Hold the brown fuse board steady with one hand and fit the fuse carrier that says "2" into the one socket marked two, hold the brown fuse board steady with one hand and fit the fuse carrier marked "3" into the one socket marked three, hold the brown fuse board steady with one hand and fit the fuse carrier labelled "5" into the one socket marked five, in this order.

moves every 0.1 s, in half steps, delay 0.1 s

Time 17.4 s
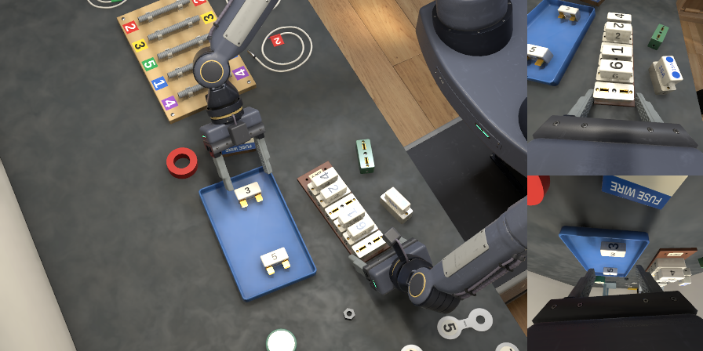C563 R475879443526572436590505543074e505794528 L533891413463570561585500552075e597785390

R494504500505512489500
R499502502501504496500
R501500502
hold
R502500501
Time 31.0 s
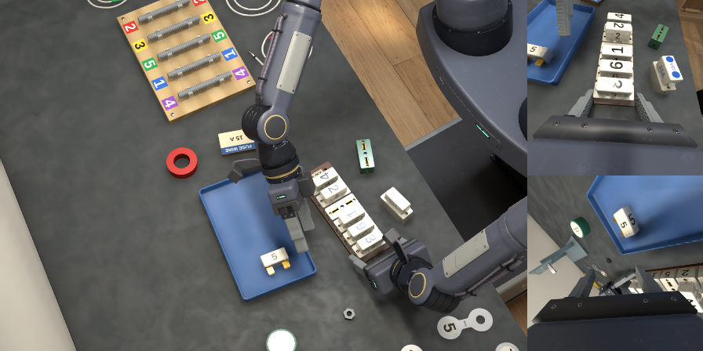C563 R501872409530572437523559578074e511793511 L533891413463569561585500552075e597785390

R459520499519564443500
R461526500519564443500
R467526499516556448500
R473524501514548456500
R479518501509534467500
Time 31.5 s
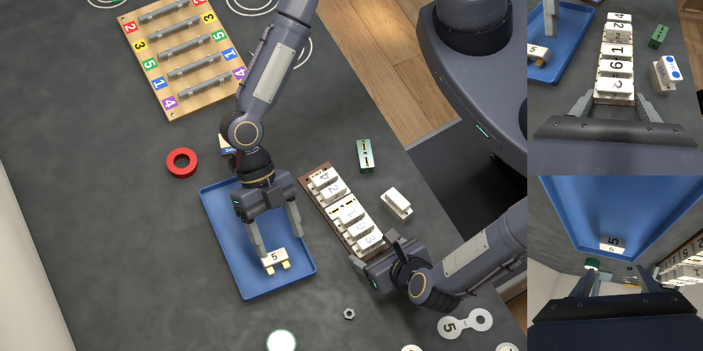C563 R490877408529568433582518554074e510799506 L533891413463569561585500552075e597785390

R487510501506522479500
R493504502503512488500
hold
hold
hold
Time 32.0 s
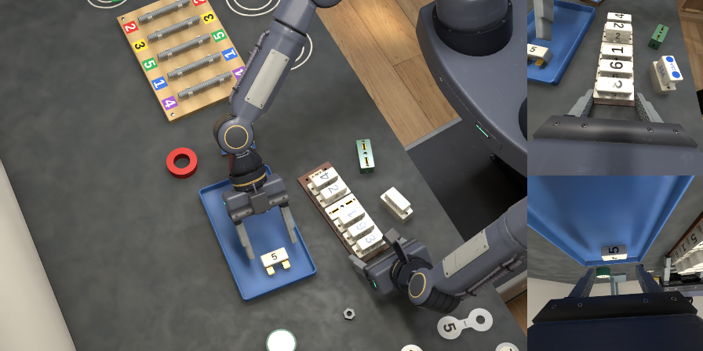C563 R487880408528567431593499538074e510803505 L533891413463569561585500552075e597785390

R501508502
R501520502
R501534502
R501538502500500500488
R501536502
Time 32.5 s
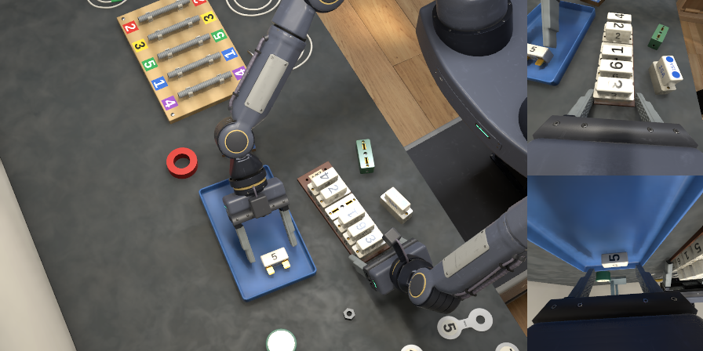C563 R487885408528567431593500538074e509805504 L533891413463569561585500552075e597785390

R501526502
R502514501
R502504501499502502500
hold
R501496502500500500460
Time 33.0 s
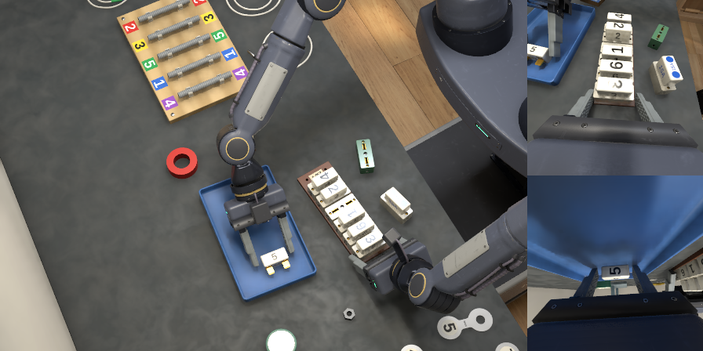C563 R487890408527567431593500537062e508809504 L533891413463569561585500552075e597785390

R501498502500500500460
R501498502500500500460
R501498502500500500490
R501498502500500500490
R501498502500500500490
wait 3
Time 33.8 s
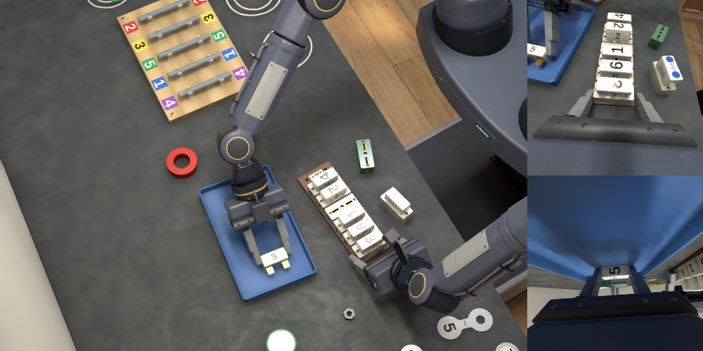C563 R487890408528567431593500537049e508809504 L533891413463569561585500552075e597785390

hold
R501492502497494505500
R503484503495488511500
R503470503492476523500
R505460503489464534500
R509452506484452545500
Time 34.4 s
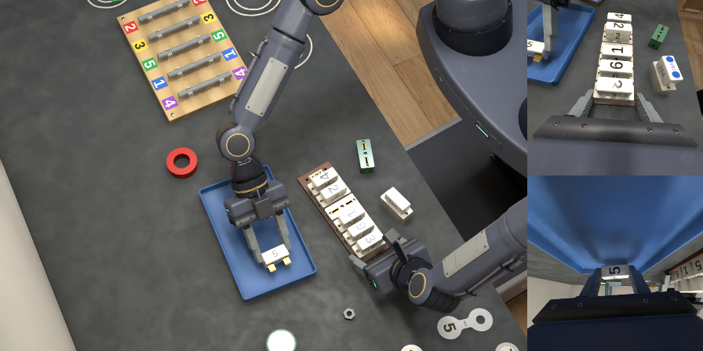C563 R487886408528567432587512548049e508807505 L533891413463569561585500552075e597785390

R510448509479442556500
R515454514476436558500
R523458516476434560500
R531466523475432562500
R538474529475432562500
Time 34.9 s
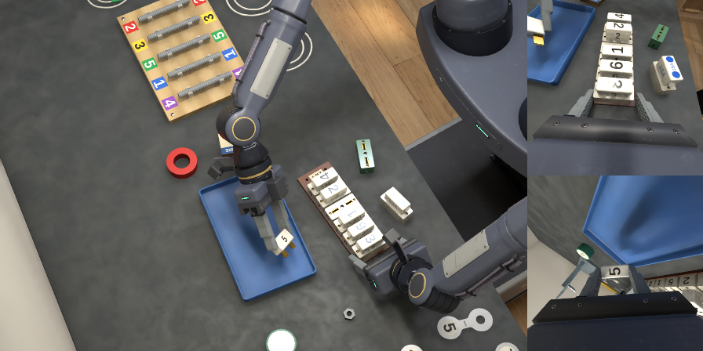C563 R491875411530569434534557575049e508800510 L533891413463569562585500552075e597785390

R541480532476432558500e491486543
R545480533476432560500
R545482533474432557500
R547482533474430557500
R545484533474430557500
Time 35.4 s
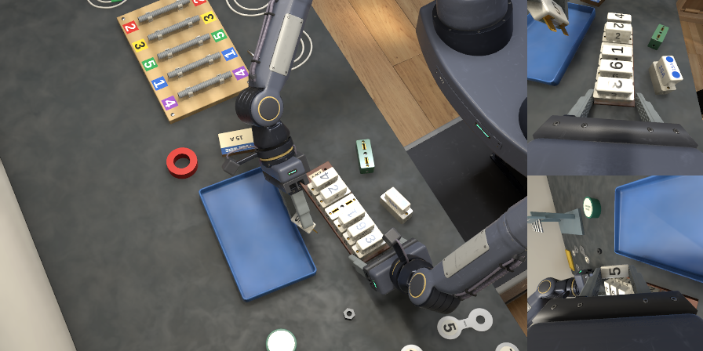C563 R502871419532571437456570557049e507794521 L533891413463569562585500552075e597785390

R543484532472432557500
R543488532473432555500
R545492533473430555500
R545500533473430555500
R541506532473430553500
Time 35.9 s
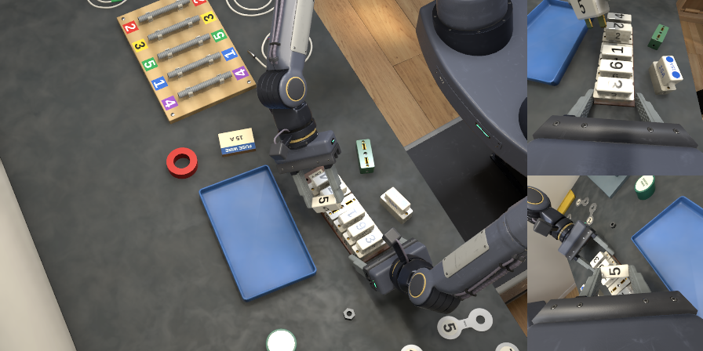C563 R513868427533573440409540498049e505793532 L533891413463569562585500552075e597785390

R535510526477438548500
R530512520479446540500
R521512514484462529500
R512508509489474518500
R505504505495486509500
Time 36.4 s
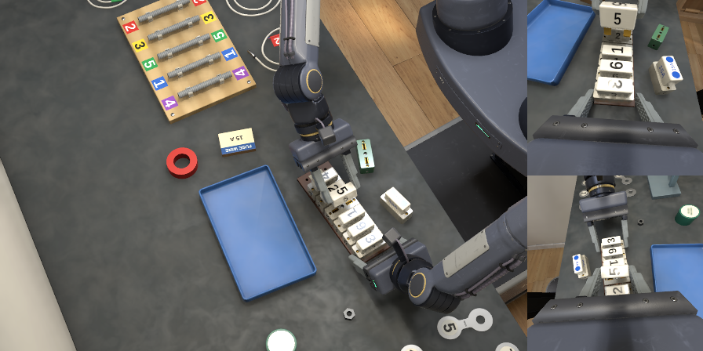C563 R520871432535574443413503451049e504796537 L533891413463569561585500552075e597785390

hold
hold
hold
R501506502507502506500
R501514502516500510500
R504522501523500514500
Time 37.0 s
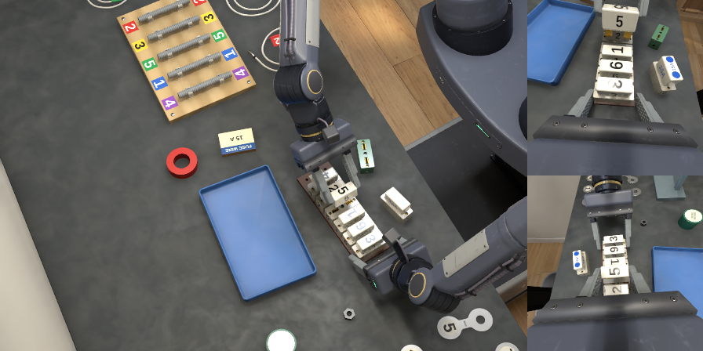C563 R520872432534576444415500448049e504796537 L533891413463569561585500552075e597785390

R502528501525500515500
R501528502518500511500
R499522502
R501518504e495516497
R501512502e494516500
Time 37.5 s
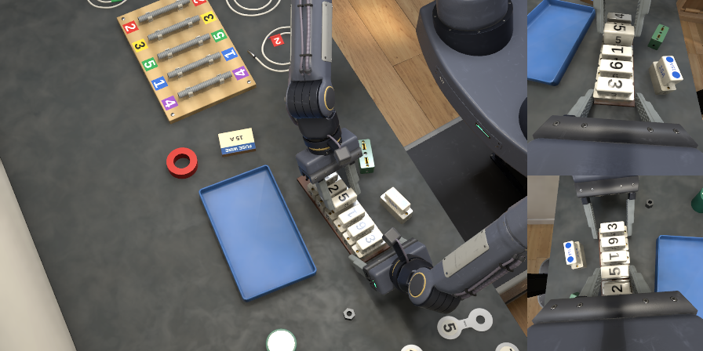C563 R521879432527586457415500447049e507790526 L533891413463569561585500552075e597785390

R501508502
hold
hold
hold
R501510502
R501514502
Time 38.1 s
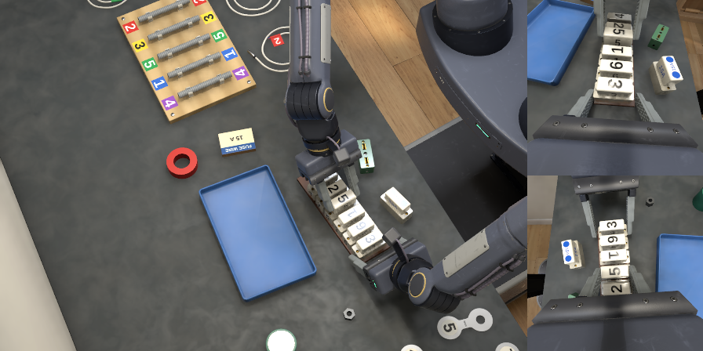C563 R520880432527586457415500448049e506792527 L533891413463569561585500552075e597785390

R501516502
R501512502502500501510
R501510502501500502506
R501506502501500502512
hold
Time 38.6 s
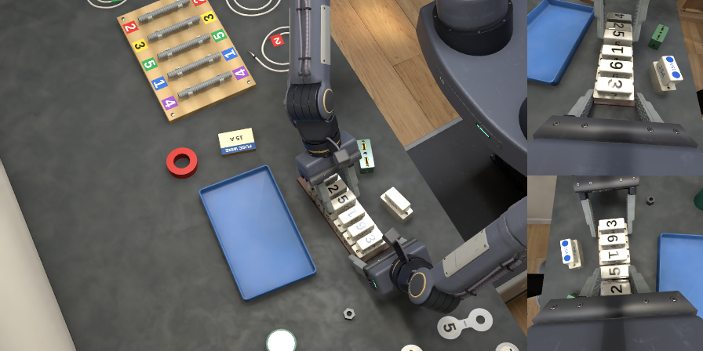C563 R520881432527586457415500447049e506793526 L533891413463569561585500552075e597785390

hold
hold
R502494501
R504486499
R505476497
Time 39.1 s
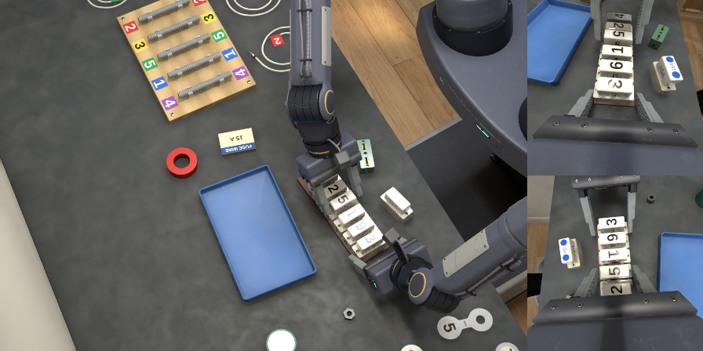C563 R520881432526587457415500447061e507792526 L533891413463569561585500552075e597785390

R505470495
R505470495
R503480497
R502490499
R502498501
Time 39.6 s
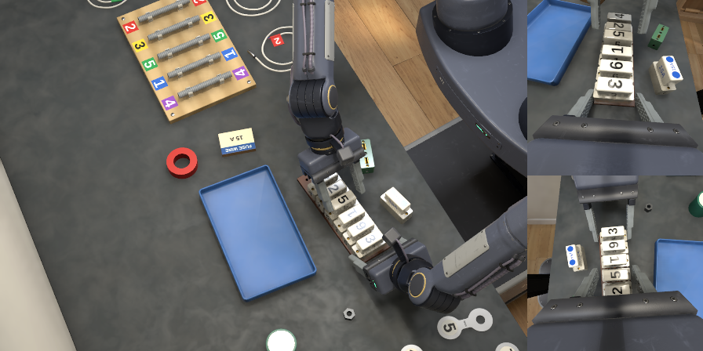C563 R521875431526587457415500447061e508789526 L533891413463569561585500552075e597785390

R502498501498500499465
R501500502
hold
hold
hold
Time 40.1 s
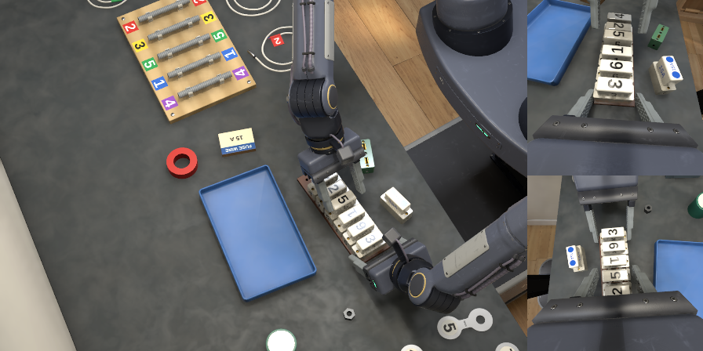C563 R521875431526586457415500447057e508789526 L533891413463569562585500552075e597785390

hold
hold
hold
hold
R501504502
R501512502
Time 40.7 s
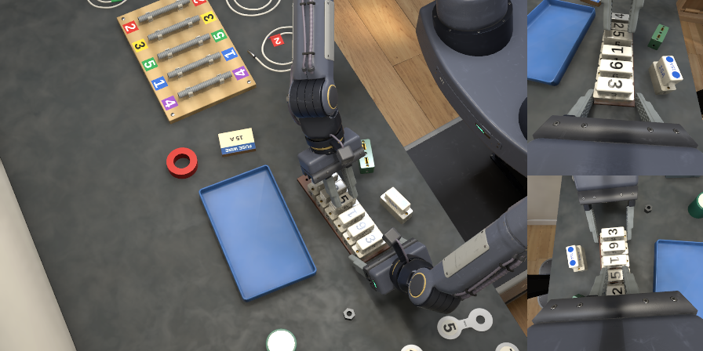C563 R521876431526586457415500447026e508789526 L533891413463569562585500552075e597785390

R501522502
R500526500
R499532504
R499536504
hold
